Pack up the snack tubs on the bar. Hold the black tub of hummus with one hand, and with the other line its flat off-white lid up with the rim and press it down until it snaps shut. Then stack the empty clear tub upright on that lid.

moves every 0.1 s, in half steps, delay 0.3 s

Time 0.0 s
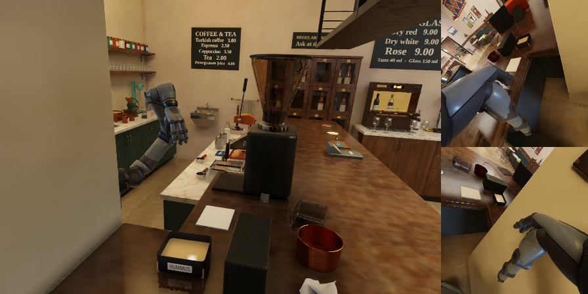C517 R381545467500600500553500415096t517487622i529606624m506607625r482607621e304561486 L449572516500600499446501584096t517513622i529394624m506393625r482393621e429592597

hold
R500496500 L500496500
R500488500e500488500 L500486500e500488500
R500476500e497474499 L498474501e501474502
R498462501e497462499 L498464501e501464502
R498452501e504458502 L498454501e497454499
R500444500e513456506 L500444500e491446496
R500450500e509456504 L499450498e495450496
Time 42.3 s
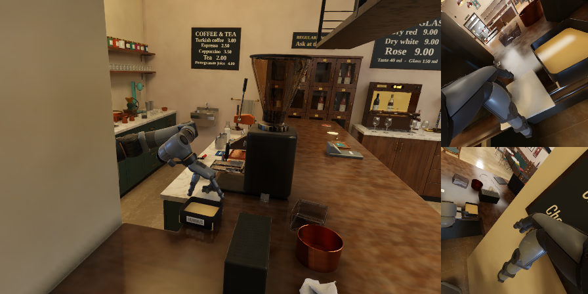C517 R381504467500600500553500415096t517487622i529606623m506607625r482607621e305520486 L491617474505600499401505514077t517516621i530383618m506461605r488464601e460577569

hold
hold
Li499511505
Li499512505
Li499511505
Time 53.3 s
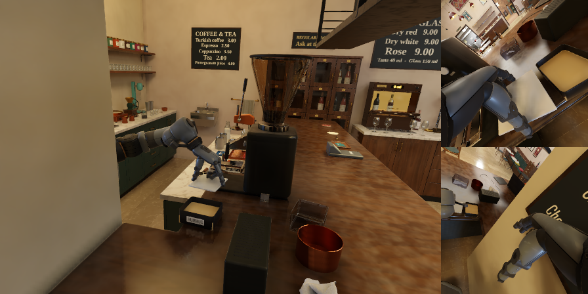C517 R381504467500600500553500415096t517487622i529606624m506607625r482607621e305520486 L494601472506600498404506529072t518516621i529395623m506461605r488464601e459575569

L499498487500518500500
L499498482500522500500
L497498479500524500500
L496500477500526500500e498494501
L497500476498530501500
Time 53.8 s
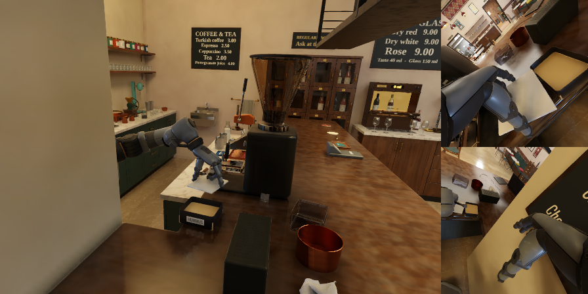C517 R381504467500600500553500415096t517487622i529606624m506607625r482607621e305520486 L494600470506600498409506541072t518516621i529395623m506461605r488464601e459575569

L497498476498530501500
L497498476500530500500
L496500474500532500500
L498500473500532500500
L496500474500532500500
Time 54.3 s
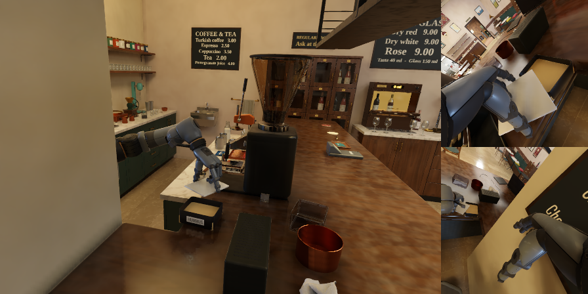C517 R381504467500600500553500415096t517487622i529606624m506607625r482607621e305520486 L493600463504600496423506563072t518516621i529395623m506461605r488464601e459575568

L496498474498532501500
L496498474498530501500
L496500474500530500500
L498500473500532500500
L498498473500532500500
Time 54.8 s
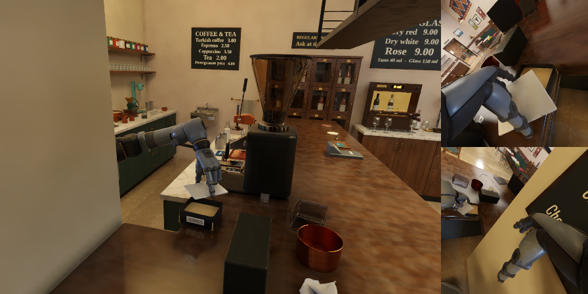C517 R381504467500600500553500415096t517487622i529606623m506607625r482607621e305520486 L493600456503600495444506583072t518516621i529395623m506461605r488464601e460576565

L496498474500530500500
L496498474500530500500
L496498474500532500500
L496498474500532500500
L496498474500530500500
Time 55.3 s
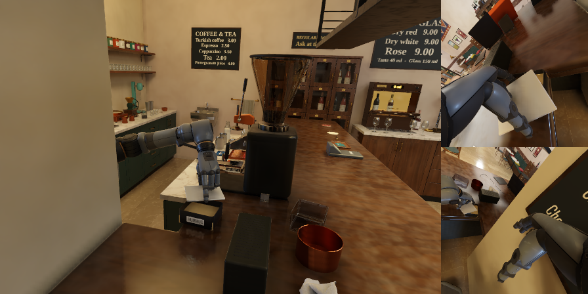C517 R381504467500600500553500415096t517487622i529606624m506607625r482607621e305520486 L492600449502600494470506595072t518516621i529395623m506461605r488464601e461577558

L499498475500530500500e495500461
L497500476500528500500e494496462
L497498479500526500500e494500462
L498498480500522500500
L500498484500518500500
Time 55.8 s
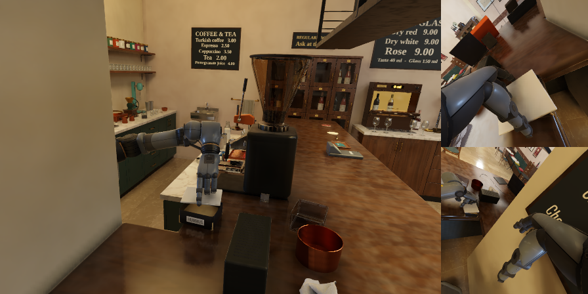C517 R381504467500600500553500415096t517487622i529606624m506607625r482607621e305520486 L492600442500600494499506600072t518516621i529395623m506461605r488464601e461579548

L499500487500516500500
L497498490500514500500
L499498494500508500500
L500498496500504500500
L499500498500502500500
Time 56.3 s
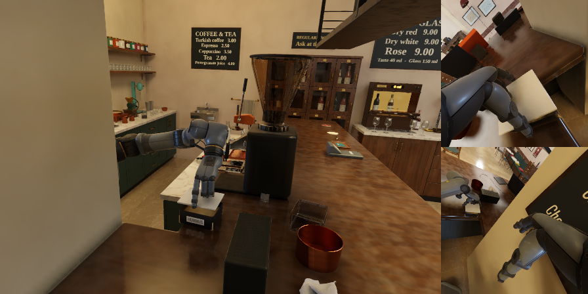C517 R381504467500600500553500415096t517487622i529606624m506607625r482607621e305520486 L491600437498600494518506598072t518516621i529395623m506461605r488464601e459579538

hold
L500500500
hold
Rt499494498i501508497m500509499r500496500
Rt499492497i501505498m500510498r501487503
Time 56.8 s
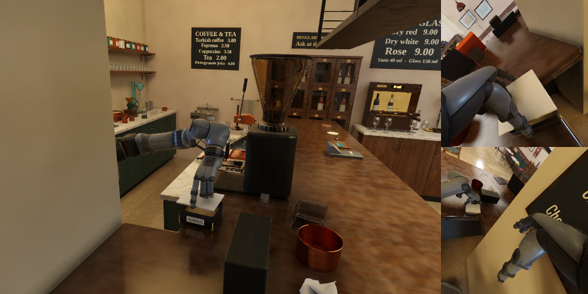C517 R381504467500600500553500415096t517487622i529606623m506607625r482607621e305520486 L491600437498600494521506598072t518516621i529395623m506461605r488464601e459579536

Ri501505498m500510498r501487503
Ri501505497m500507498r501487502
Ri501505497r501487501
Ri501505497r501487500
Rr501487500
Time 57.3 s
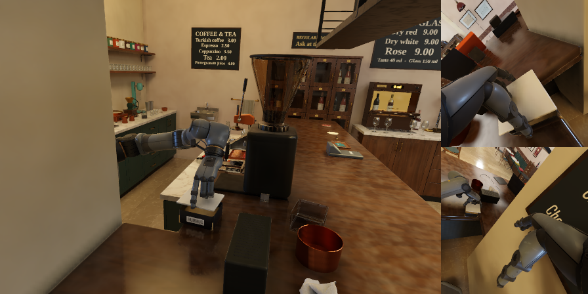C517 R381504467500600500553500415096t516480619i530611621m506617623r483595624e305520486 L491600437498600494521506598072t518516621i529395623m506461605r488464601e458579536

Ri501506497r501487499
Rr501487498
Ri501505497r501487498
Ri501505497r501487497
Ri501505497r501488496
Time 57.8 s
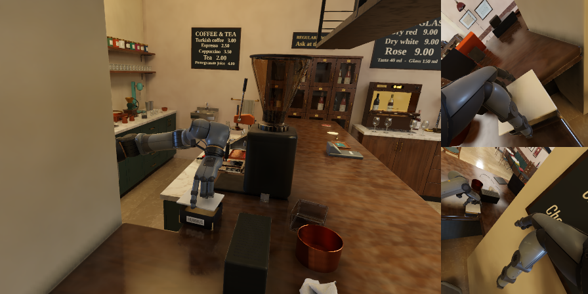C517 R381504467500600500553500415096t516480619i530614620m506620622r485575624e305520486 L491600437498600494521506598072t518516621i529395623m506461605r488464601e458579536

Rr501488496
R500500500i501505497r501488495
R511500498496504498500i501505497r501489494
R534502494487512489500i501505497r501489494
R567504491475522478500i501505497r501490493
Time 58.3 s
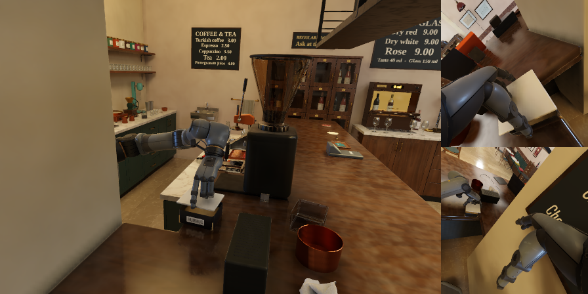C517 R381504467500600500553500415096t516479619i530619617m506620622r487556618e305520486 L491600437498600494521506598072t518516621i529395623m506461605r488464601e458579536

R600504492464526468500i501505496r501490493
R627504499454524458500i501505496r501491492
R646506515446514448500r501491492
R658516538444496445500i501505496r501492492
R657532567447478450500r501492491
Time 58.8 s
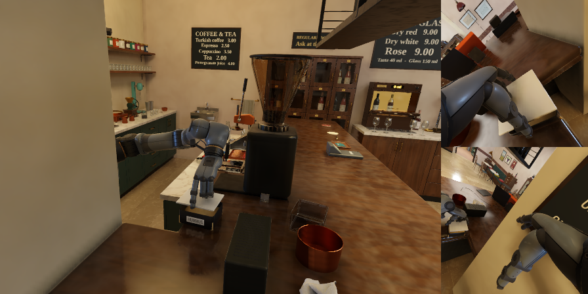C517 R398504464517596478536474410096t516479619i531625614m506621622r488540608e308520489 L491600436498600494521506598072t518516621i529395623m506461605r488464601e458579536

R644554589456464461500i501505496r500493491
R625574600467456473500r500495493e533508516
R599582595477456486500i501505496r500497494e525506518
R567576577487464494500r500499495e517504513
R536552548493476497500i501505496r500500496e509502507
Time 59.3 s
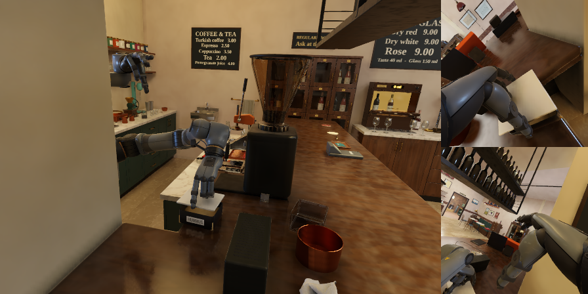C517 R439511478557563448524426437096t516479619i531627612m506621622r489527595e319521494 L491600437498600494521506598072t518516621i529395623m506461605r488464601e458579536

R512522521499488498500i501504496r500500496
Rr500500496
Rr500500496
Ri500503497r500501496
Rr500501497
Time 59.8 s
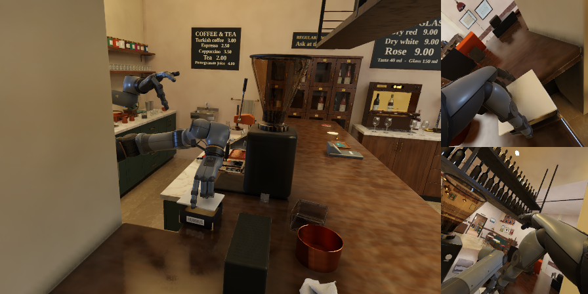C517 R453524493571556457533420451096t516479619i532632608m506621622r489526588e323522497 L491600437498600494521506598072t518516621i529395623m506461605r488464601e458579536

Rr500501497e513510467
Rr500501496e528522430
R500500496500500500500r500501496e539534416
Rr500501496e543542421
Rr500501496e548550427
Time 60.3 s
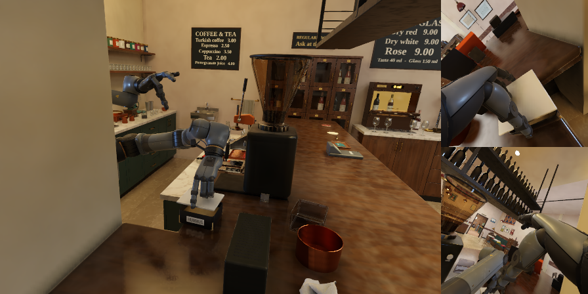C517 R453524493571556457533420451096t516479619i532631609m506621622r488527582e324523495 L491600437498600494521506598072t518516621i529395623m506461605r488464601e458579536

Rr500501496e552556434
R499500503r500501497e555562444
Rr500502497e555568456
R500498500r500502497e557574466
Rr500502497e558576477
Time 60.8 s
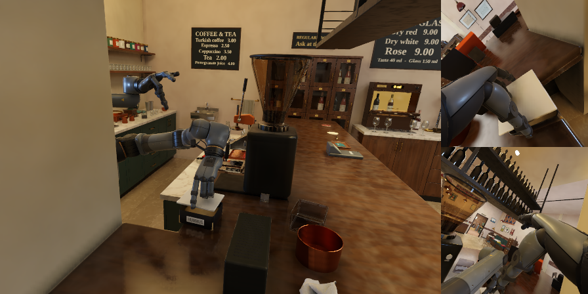C517 R453524493571556457534420451096t516479619i532631609m506621622r488529575e336535475 L491600436498600494521506598072t518516621i529395623m506461605r488464601e458579536

Rr500502497e557578487
R500502500r500502497e555578498
Rr500502497e552578509
R500500500e538560512
Re519530508
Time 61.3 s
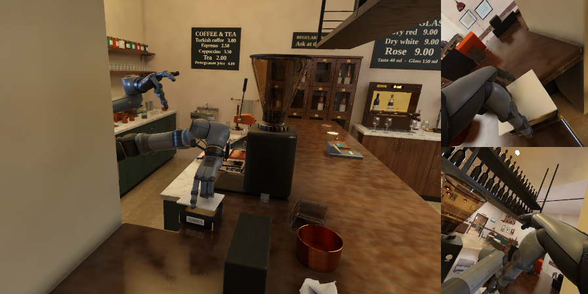C517 R453524493571556457534420451096t516479619i532631609m506621622r488531571e351554466 L491600436498600494521506598072t518516621i529395623m506461605r488464601e458579536

Rr500500499
hold
hold
R500506496503502498500
R502516492508504498500e497500495
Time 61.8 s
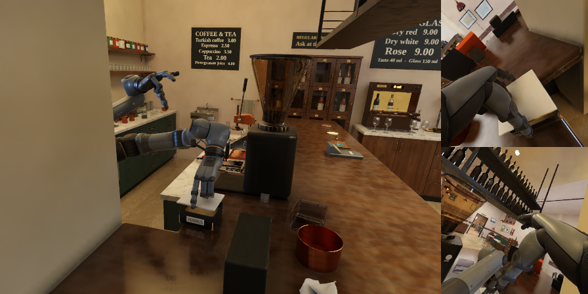C517 R453524492571556457534420451096t516479619i532631609m506621622r488533568e359566468 L491600437498600494521506598072t518516621i529395623m506461605r488464601e458579536

R506532483515508494500e493498488
R505542474520512490500e492498486
R507552465524516490500e491502485
R510562462529518490500e492502486
R511566461531518489500e491500485
